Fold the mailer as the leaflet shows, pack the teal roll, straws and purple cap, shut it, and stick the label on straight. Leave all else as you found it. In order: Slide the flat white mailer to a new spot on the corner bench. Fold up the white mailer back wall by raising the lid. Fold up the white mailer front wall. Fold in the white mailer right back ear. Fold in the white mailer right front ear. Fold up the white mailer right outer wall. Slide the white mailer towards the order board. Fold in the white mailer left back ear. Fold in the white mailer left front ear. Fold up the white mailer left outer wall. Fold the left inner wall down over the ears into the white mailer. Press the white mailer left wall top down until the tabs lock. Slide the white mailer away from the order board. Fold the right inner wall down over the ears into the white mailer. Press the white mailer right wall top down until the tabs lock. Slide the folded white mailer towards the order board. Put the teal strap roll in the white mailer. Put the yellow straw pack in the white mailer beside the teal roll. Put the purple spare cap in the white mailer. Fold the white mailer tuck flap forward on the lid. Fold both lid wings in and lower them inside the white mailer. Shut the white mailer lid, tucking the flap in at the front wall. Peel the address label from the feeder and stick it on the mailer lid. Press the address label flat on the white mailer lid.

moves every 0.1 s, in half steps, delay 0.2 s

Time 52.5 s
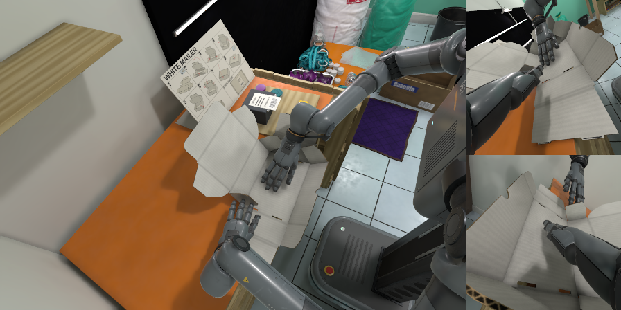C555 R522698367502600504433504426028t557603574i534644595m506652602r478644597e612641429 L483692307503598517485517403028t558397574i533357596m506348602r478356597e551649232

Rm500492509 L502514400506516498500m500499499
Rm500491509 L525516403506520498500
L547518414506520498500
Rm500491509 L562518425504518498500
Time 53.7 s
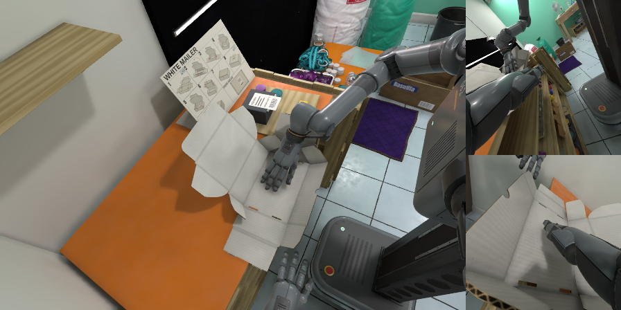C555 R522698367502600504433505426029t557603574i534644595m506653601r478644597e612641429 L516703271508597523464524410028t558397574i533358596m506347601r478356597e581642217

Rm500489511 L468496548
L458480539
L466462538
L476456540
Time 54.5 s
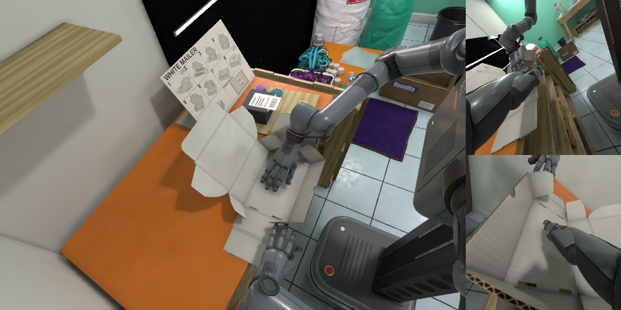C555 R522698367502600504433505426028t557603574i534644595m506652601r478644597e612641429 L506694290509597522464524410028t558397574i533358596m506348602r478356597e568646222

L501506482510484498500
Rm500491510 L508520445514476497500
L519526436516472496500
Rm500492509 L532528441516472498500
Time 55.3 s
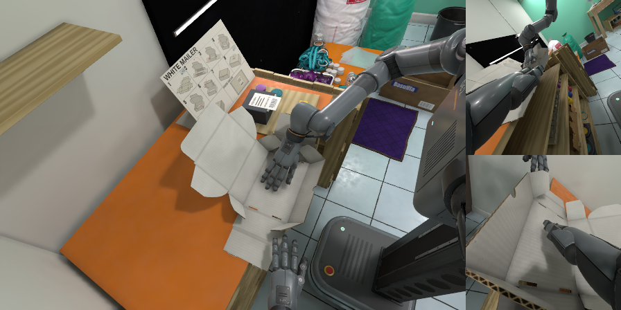C555 R522698367502600504433504426029t557603574i534644595m506653602r478644597e612641429 L516701278502591542494542409028t558397574i533358596m506347601r478355597e592645222

L525516483506490500500
hold
Rm500492508
Rm500492507
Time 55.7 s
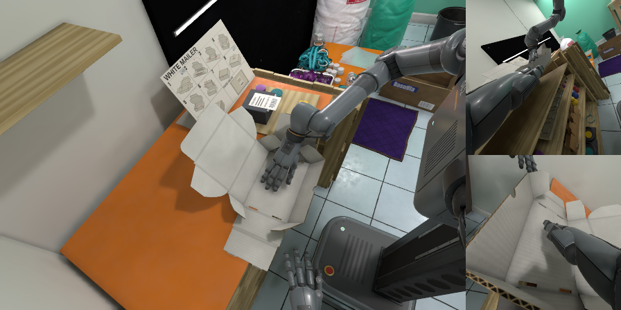C555 R522698367502600504433504426029t557603574i534644595m506653602r478644597e612641429 L522705274498588547502547412028t558397574i533358596m506347601r478355597e602645225

hold
Rm500491508 L501504502502500499500
Rm500490510 L504538509507492501500
Rm500491509 L508576518513482501500
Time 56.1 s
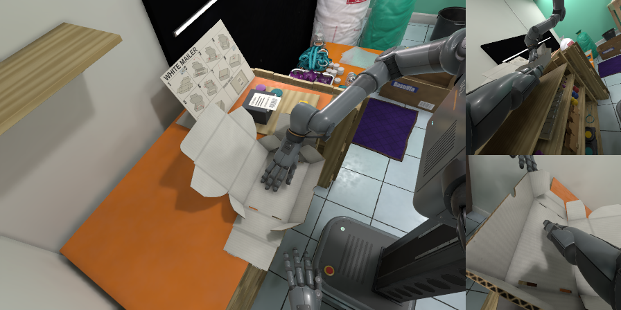C555 R522698367502600504433505426029t557603574i534644595m506653600r478644597e612641429 L522705274499588548502548412028t558397574i533358596m506347601r478355597e602645225

L494578528515480500500
L473556535512486502500
L454526534
L446498531498498501500
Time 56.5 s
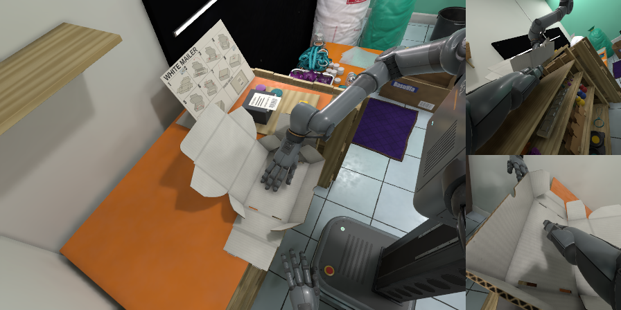C555 R522698367502600504433505426029t557603574i534644595m506653601r478644597e612641429 L521719280492583556512556418028t558397574i533358596m506347601r478355597e601652233

L459460515493500499500
Rm500491510 L478428500488504498500
L492410497487514499500
R505510502 L493406503485522500500
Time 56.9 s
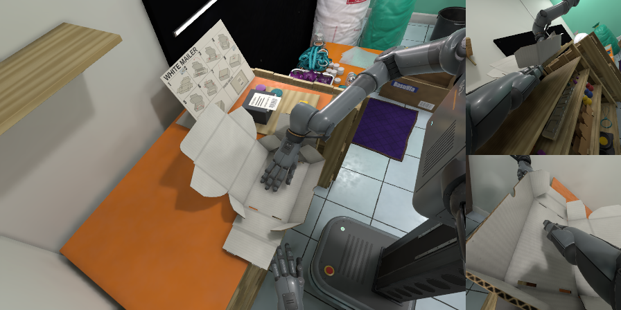C555 R522698367502600504433505426029t557603574i534644595m506653600r478644597e612641429 L512712283493585552512552416028t558397574i533358596m506348603r478355597e596652232

Rm500490511 L495414515484528498500
L499422529484532498500e453474459
L504436546485532500500e446480468
Rm500491509 L507454560486532502500m500496495
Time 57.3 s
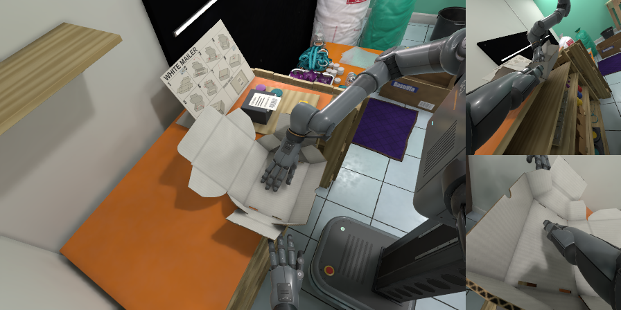C555 R522698367502600504433504426029t557603574i534644595m506653602r478644597e612641429 L512694285502591541495541409026t558397574i533358596m506351606r478355597e589646222

Rm500490510 L512474566488528503500m500495494
Rm500490509 L514488561493522503500m500494493
Rm500492508 L497494510498508501500m500495494
Rm500492508 L476498447504494498500m500496495
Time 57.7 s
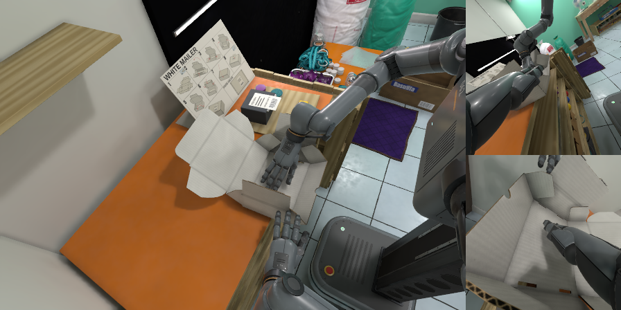C555 R522698367502600504433504426028t557603574i534644595m506652602r478644597e612641429 L515687298508595531476532408028t558397574i533358596m506348602r478355597e579645220

L469506413504482498500
L473514407500474500500
L478516414492470501500
L478510427487470501500m500501501
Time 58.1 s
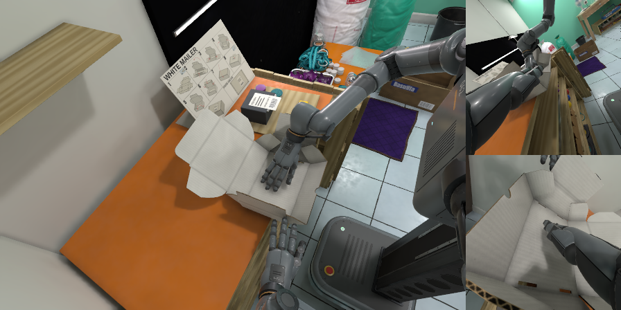C555 R522698367502600504433504426029t557603574i534644595m506653601r478644597e612641429 L509688283505594533486533407030t558397574i533358596m506344598r478355597e583643219

L468486459487472501500m500502503
L453462491489476500500m500503504
L443444519494482500500
L438436534498488501500
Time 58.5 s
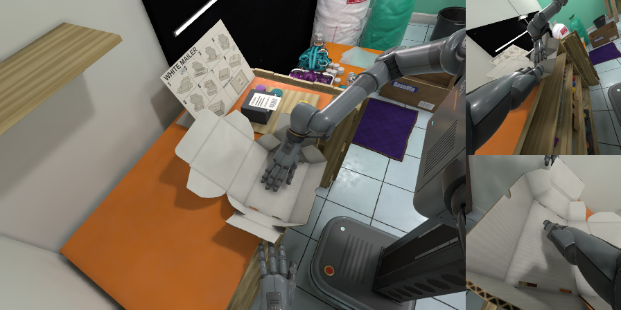C555 R522698367502600504433505426029t557603574i534644595m506653601r478644597e612641429 L502685273499597525505525403029t558397574i533358596m506346600r478355597e586641217

L438432538500488500500i500501501
L442436537500488500500i500501502
L463460526i500499500
L485486511
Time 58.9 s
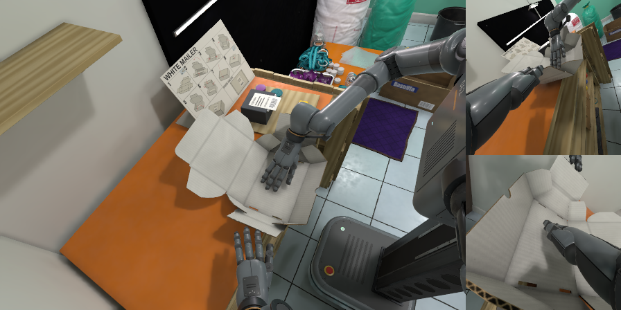C555 R522698367502600504433504426029t557603574i534644595m506653601r478644597e612641429 L489671281497597524514524404028t558397574i533358597m506347601r478355597e574640217

hold
hold
hold
hold
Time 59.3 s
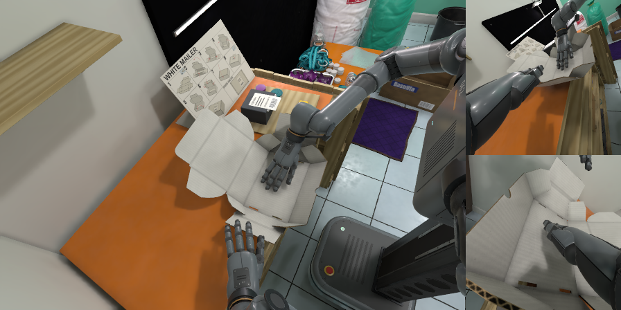C555 R522698367502600504433504426029t557603574i534644595m506653601r478644597e612641429 L488669282496597524515525404028t558397574i533357597m506347601r478355597e572640217

hold
L498502501
hold
Rm500491508
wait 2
Rm500490510 Lt503501500i500501500
Lt522520510i500503503m500502502r500501501
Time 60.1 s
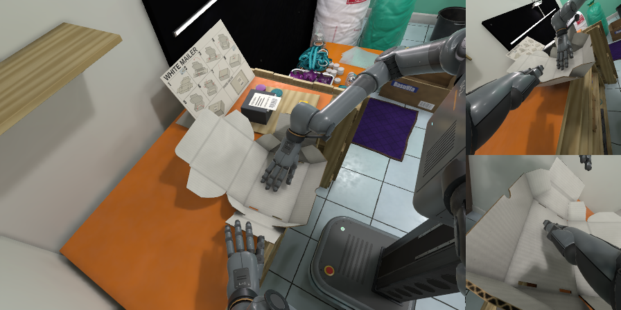C555 R522698367502600504433505426029t557603574i534644595m506653601r478644597e612641429 L488670282496597524515525404028t558397574i533357597m506347601r478355597e572640217

Lt527556529i499506505m500509505
Lt503592540i499508506m500515505r501507504
Lt454610528i499508505m500514502r501512506
Rm500490511 Lt439587507i499506504m500511500r501508503
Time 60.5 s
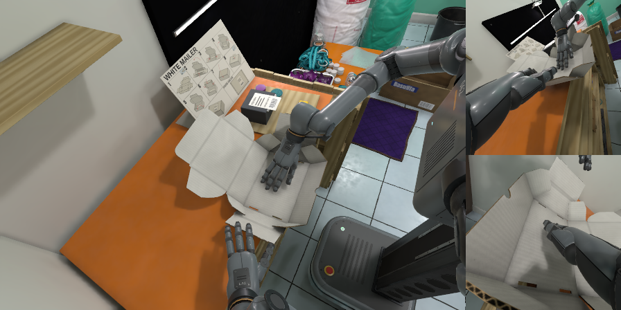C555 R522698367502600504433505426029t557603574i534644595m506653601r478644597e612641429 L488670282496597524515525404071t584448602i533364602m506357607r478358599e572640217

Lt455549492m500506500
Rm500491510 Lt478522488r500502501
Lt489511491m500501500
Rm500491509 Lr500502501
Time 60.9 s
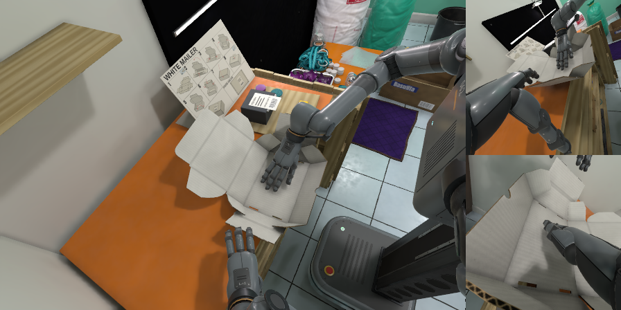C555 R522698367502600504433504426029t557603574i534644595m506653602r478644597e612641429 L488670282496597524515525404096t524534611i532370606m506368607r479367603e572640217

Rm500492508 Lt497501498
hold
R494512507506502493500 Lt499496503i499506505m500505505r501506505
R476512516506506493500m500491509
R461510525505510491500 Lt500495503m500505504
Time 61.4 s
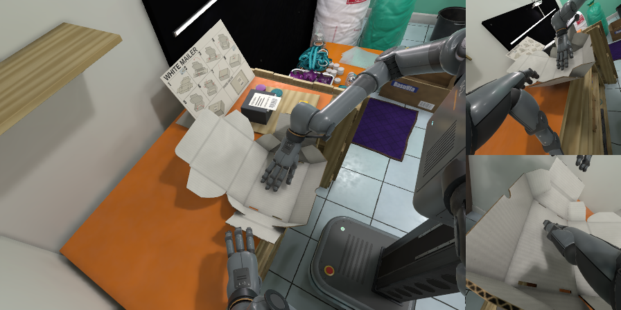C555 R522698367502600504433504426029t557603574i534644595m506653601r478644597e612641429 L488670282496597524515525404096t518537606i532370606m506369608r480369604e572640217

R454510530505512491500 Lt500498501m500502500
R466496523506510493500 L489504509503496492500t499490506i500507504m500505502
R489466511506508493500m500492508 L476508521507492480500t500497502i500501501m500501501
R504448498504510494500 L466510529510488472500t500501499
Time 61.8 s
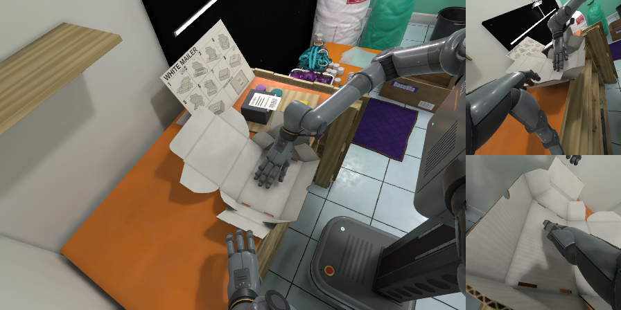C555 R514698371503600504429505429028t557603574i534644595m506652602r478644597e607641428 L488670282497597525515525404096t517532610i531376611m506375612r480375609e571641217

R511446485503518497500m500501499 L463510530511486469500i500497498
R514458477502524499500m500507493 L465510530513486469500
R515470474501526502500m500507493 L466510529513488469500
R513478475499526503500m500505495 L466510529511488469500
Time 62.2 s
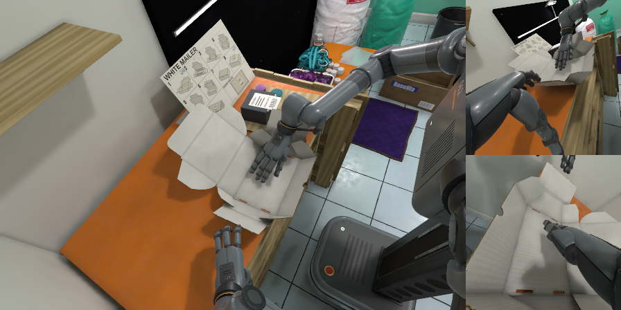C555 R515688370506600505423508437026t557603574i534644595m506647608r478644597e608640429 L481672289515594532529527408096t517530611i531377612m506376613r480375609e560642221

R513480475499526503500 L466512529511486469500
R514480477501526502500e506514489 L466512529511486469500
R513480475501526502500 L466512529512486471500
R513480475499526503500 L466512529512486471500
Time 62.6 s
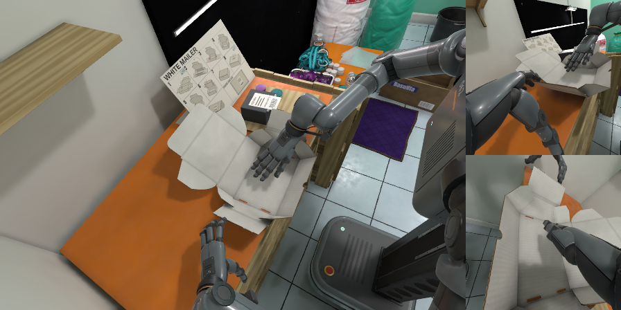C555 R518683364504600503412506454029t557603574i534644595m506653601r478644597e610644426 L475674295533584542544526414096t517531610i531376611m506376613r480375609e550644227

R513480475499526503500 L467512531513486469500
R514482475499526503500 L467512531511486469500
R514488475499526503500 L466514529511488469500
R514494477501526502500 L468514528512488471500
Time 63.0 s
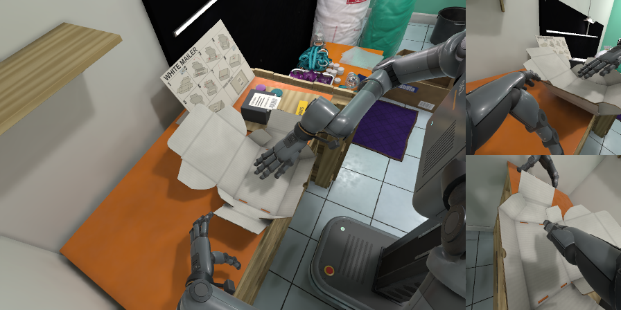C555 R521678359503600502404504472029t557603574i534644595m506653601r478644597e610648422 L468676302547571553558521421096t517531610i531376611m506376613r480375609e542646235

R514498477501526502500 L469514530512486471500
R514500475499526503500 L469514530511486469500
R514502475499526503500 L469512530511486469500
R514504475501526502500 L468512528511486469500
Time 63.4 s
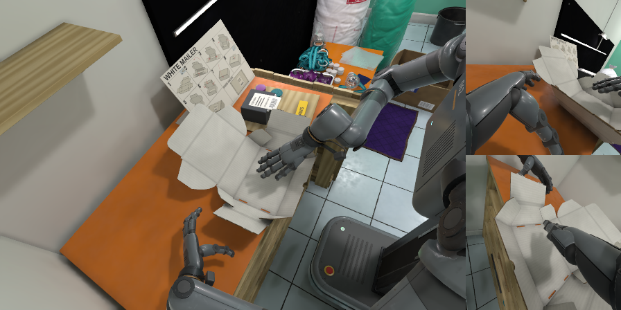C555 R524677354502600501400502492029t557603574i534644595m506653601r478644597e610653416 L461679309556554563569513429096t517531610i531376611m506376613r480375609e535647243

R514502475501524502500 L469514530511486469500
R511502480499518503500 L475512523510490477500
R505502491500510500500 L489506511
R501500497500502500500 L499500503
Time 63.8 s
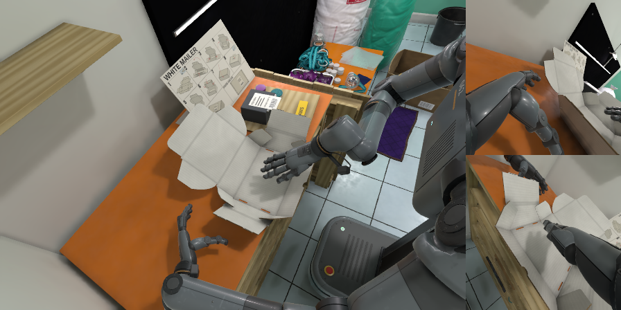C555 R527677348500600500401500511029t557603574i534644595m506653601r478644597e610657409 L455681316560535572577501436096t517531610i531376611m506376613r480375609e529647252

hold
hold
hold
hold
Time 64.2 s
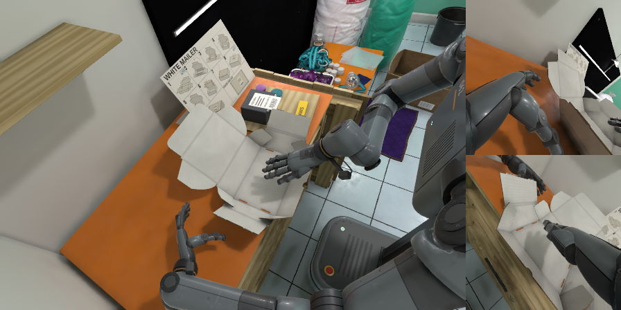C555 R527678348500600500401500514029t557603574i534644595m506653601r478644597e610658408 L454681317560532573577500437096t517531610i531376611m506376613r480375609e529647252

L499498498
L499498498500498500500
hold
hold
hold
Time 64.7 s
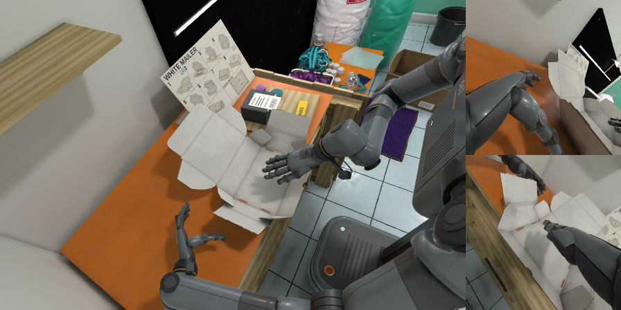C555 R527678348500600500401500513029t557603574i534644595m506653601r478644597e610658408 L454681317559533574578500437096t517531610i531376611m506376613r480375609e529647252

Rt504498501i500498502m500499500
Rt519481512i499490511m500494506r500498502
Rt522453530i497479520m500482515r501490510
Rt499426543i497471522m500467519r502481516
Rt457412538i497472517m500467515r503476517
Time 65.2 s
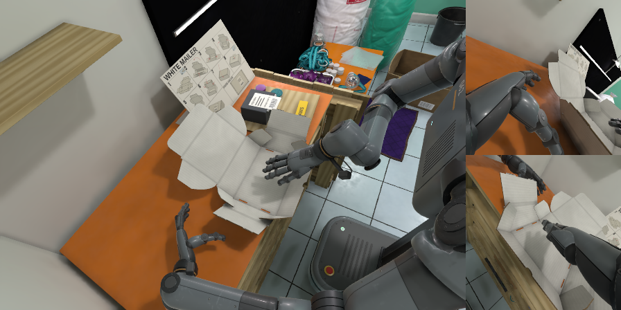C555 R527678348500600500401500513034t570593580i533638602m506649605r478642598e610658408 L454681317559533574578500437096t517531610i531376611m506376613r480375609e529647252

Rt444430520m500477508r503475513
Rm500487503r502483508
Rt482480497m500493501r501490504
Rt489492498
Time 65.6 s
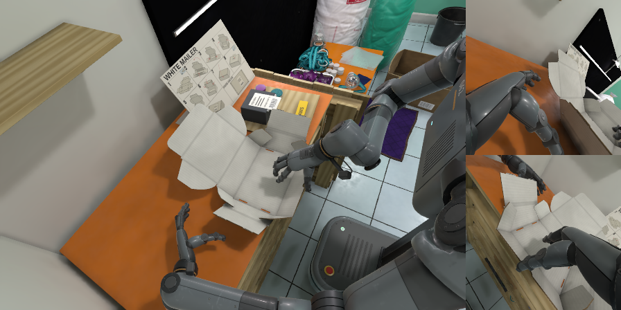C555 R527678348500600500401500513092t533499625i529604624m506612624r481613619e610658408 L454681317559533574578500437096t517531610i531376611m506376613r480375609e529647252

R503522507500498504500 L503508514
R509560518502494514500e550494531 L504522537500496500500
R513578521503492518500 L509526555500494500500
R508568514502494516500 L513522557500494500500
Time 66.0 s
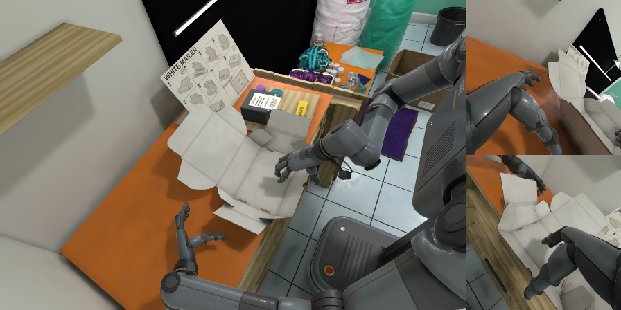C555 R527681349497600500401497512096t518488622i529602625m506607625r482607621e614657411 L454682319559533574578500438096t517531610i531376611m506376613r480375609e530648253

R502550506500498511500 L512518551500496500500
R498538501 L513512542
R497524499499500503500 L511506532e507506501
R502514499
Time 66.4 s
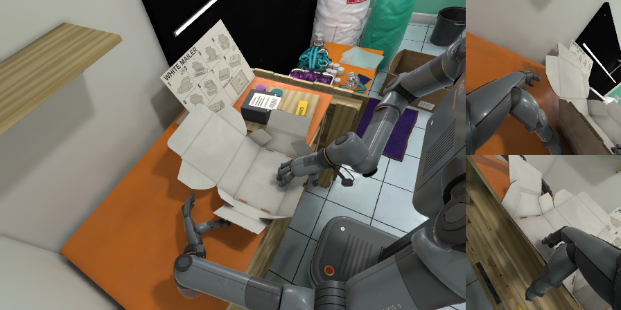C555 R528694352487599502401487509096t517487622i529602625m506607625r482607621e622657413 L457687331556532576580500440096t517531610i531376611m506376613r480375609e532652257

Ri501505498
hold
Ri500505498m500497501
hold
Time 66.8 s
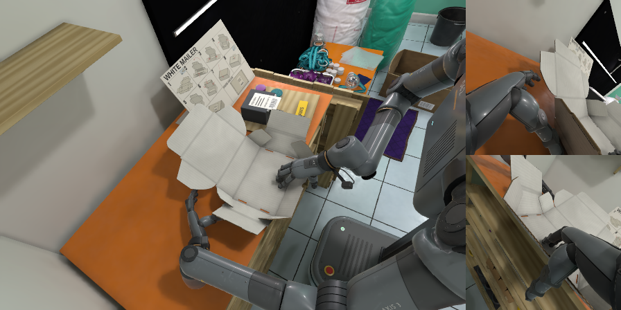C555 R528696351484599501402484509096t517487622i529604624m506609624r482607621e623657413 L458687334556532576580500441096t517531610i531376611m506376613r480375609e532652256

Rm500496501
R501508502i500504498
Ri500504498m500494502
hold
Ri500505498m500493502
hold
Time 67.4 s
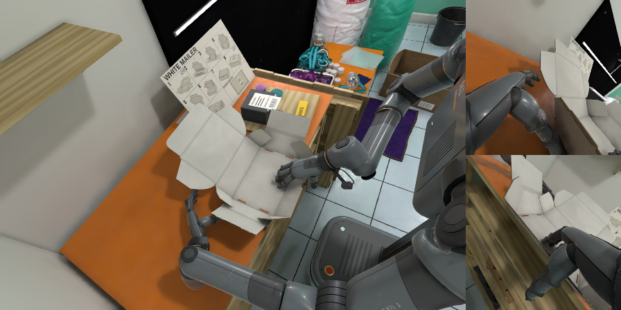C555 R527696351484599501402484509096t517487622i529605624m506610624r482607621e623657413 L458687333556532576580500441096t517531610i531376611m506376613r480375609e532652256

Ri500504499m500492502
Ri500501500
Ri500498501m500492502
Rm500492502
Rm500492502
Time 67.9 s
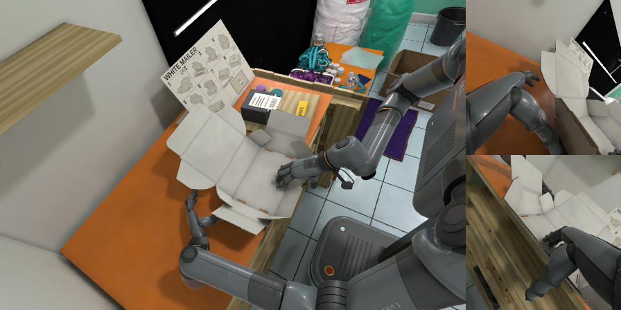C555 R527695351484599502402483509096t517487622i529607623m506608624r482607621e623657413 L458687333556532576580500441096t517531610i531376611m506376613r480375609e532652256

Rm500492502
hold
Rm500492501
hold
hold
Rm500492502
hold
hold
hold
Rm500491502
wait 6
L513492505501504497500t500500501m500501501r500502501
L526484511503508497500t500496505i499506505m500507505r501507506
Rm500491501 L529478514505510496500t500488508i499511508m500512508r501512508
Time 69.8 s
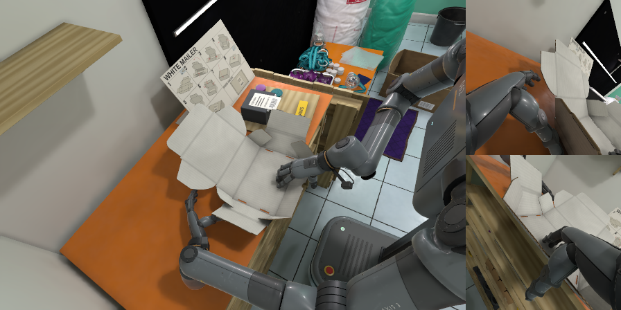C555 R527695351483599502402483509096t517487622i529606623m506607625r482607621e623657413 L458687333556532576580500440096t517531610i531376611m506376613r480375609e533652256

L526476515505512496500i499511508m500512508r501512508
L520472518505516496500t500492504i499512507m500512506r501512507
L517468519507520495500i499510505m500512504r501511504
L518468518507520495500t501497501i500498498m500511502r501512502
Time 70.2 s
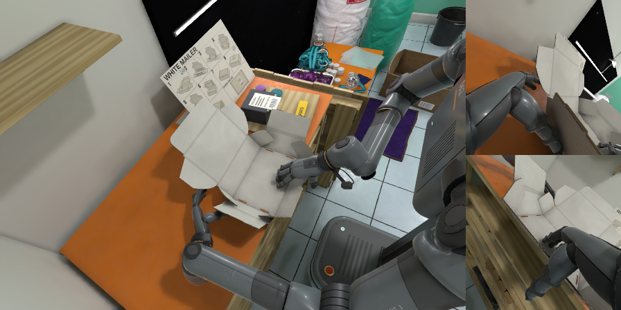C555 R527695351483599502402483509096t517487622i529606623m506607624r482607621e623657413 L464682336563528572575500434096t516521618i530386619m506388622r481388618e533652256

L522470517505518496500t501496502r500504500
R504510500m500492502 L527472513503516497500t501495503r500504500
L530474509501516497500t501491504i500497499
L533478506501514497500i500501500m500502500r500499500
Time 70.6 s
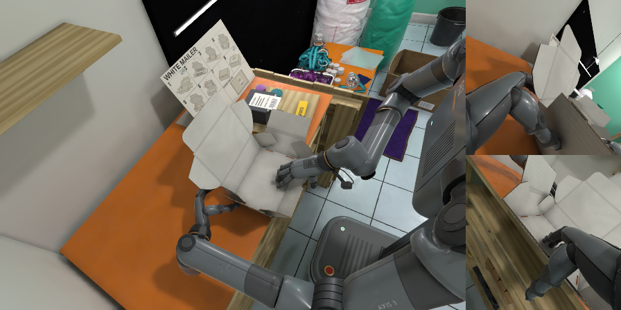C555 R527695351483599502402483509096t517487622i529606623m506607624r482607621e623657413 L469675339574523563565500424096t516517620i530387619m506400625r483399621e531651258

L534480503503510497500t501495501i500502501
L535484501503508497500t501496501i500503501m500503500r500499500
R503510501500498494500 L534486499501506497500t500495501i500505503m500506500r500504500
R504506509501486487500 L522492500t500495502i500505503m500506500
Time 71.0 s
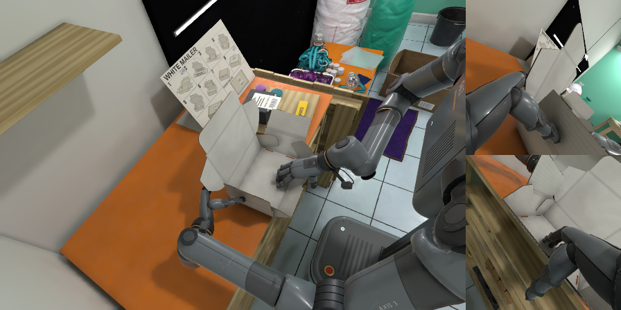C555 R527695351483599502402483509096t517487622i529606623m506607625r482607621e623657413 L476670340580520557558500418096t517509623i530388619m506401624r483399621e532652256

R504504516501472480500m500493502 Lt500495501i500504502m500506500r500504500
R502504521501466480500e477456550 L500500500t501496501i500504502m500505500r500503500
R502504521501464480500
R500504522501464482500 Lt501497501r500502500
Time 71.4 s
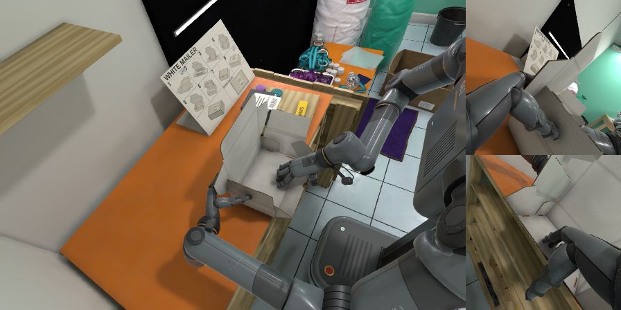C555 R528694353489599501401489495096t517487622i529606623m506606625r482607621e620652420 L480669339581520555556500417088t516504624i529393622m506406624r483403621e534652254

R500506522502462484500 Li500502501m500503500
R500506522502462484500m500494501 Lt500497501
R498508522504462483500
R497508523505462485500 Lt500496500i500502501m500505500r500503500
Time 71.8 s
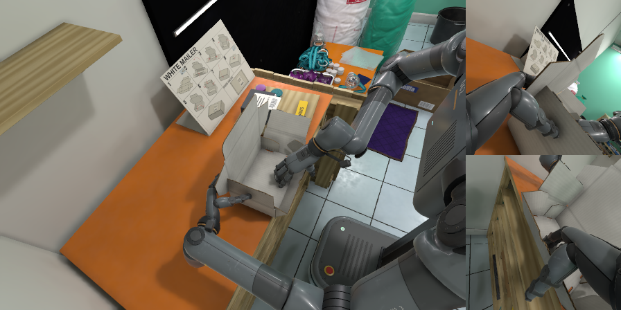C555 R527693357497600501405497468096t517487622i529606623m506606625r482607621e616642429 L480669339581520555556500417085t517503625i529396624m506407624r483405621e534652254

R497508523505462487500
R496508521505462487500m500495502
R495508519505464487500 Lt500497500i500502501m500504500
R497508514504478490500 Lm500504500r500501500
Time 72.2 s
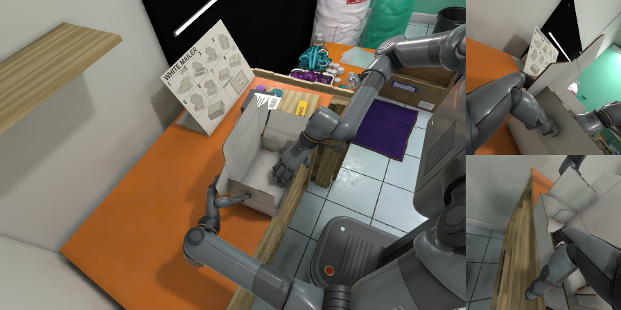C555 R526692361502600504417503444096t517487622i529606623m506606624r482607621e609632435 L480669339581520555556500417080t517500625i529397625m506409625r483408621e534652254

Lt500499500i500501500
Rm500496501 Lt500501500i500499500
Lt500502500
Rm500497501 Lm500502500
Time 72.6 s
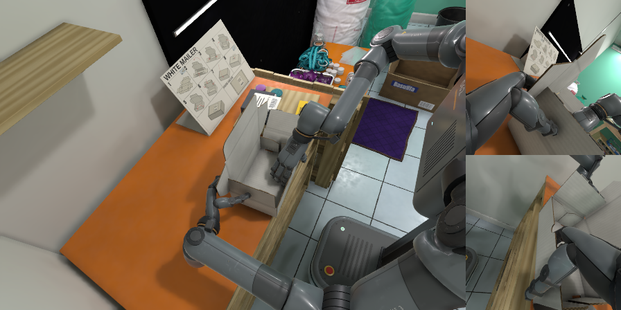C555 R525692363503600505425506434096t518487622i529606623m506606625r482607621e607628436 L480669339581519555556500417077t517499625i528401626m506410625r483409621e534652254

Rt498500499 Lt500502499i500497499
hold
hold
Rt499500500
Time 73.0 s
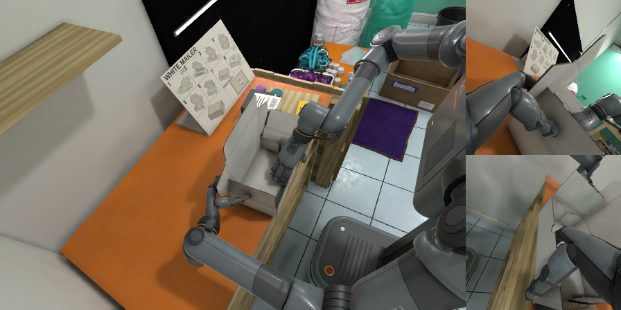C555 R525692363503600505425506434096t517488622i529606623m506606625r482607621e607628436 L480669339581520555556500417080t516501624i529399625m506411625r483409621e534652254

Rt499501500m500498501
Rt499502501 Li500497499
Rt500504501 L504502509501496497500t501494501i500501500m500503500
Rt500504501 L509506522503492497500
L512512530503492497500t501494501m500504500r500502500
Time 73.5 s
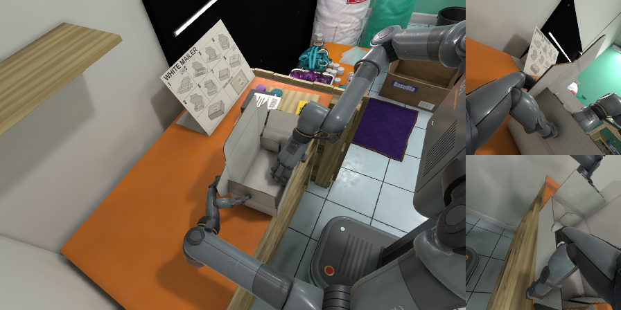C555 R525692363503600505426506434096t517489622i529606623m506606625r482607621e607628436 L480669340581519556557500418080t516502624i529399625m506412625r483409621e535652254

Rm500498501 L508522531501494497500i500498500
L505530528503498497500
Rm500499501 L505536522503500497500
L504536516t496493500i501500500
